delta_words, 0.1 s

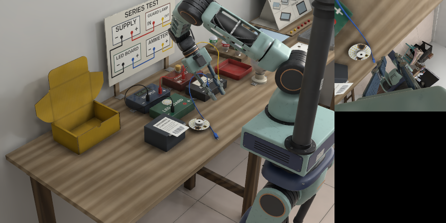R 196 956 1622, 54 80 -27, 80 -38 46, 30. Base. Camera 1090, 0 54 84, 100 0 0

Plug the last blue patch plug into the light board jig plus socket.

R left 7 down 7 near 22 tipnear 7 cw 4 tipleft 4 B500500500
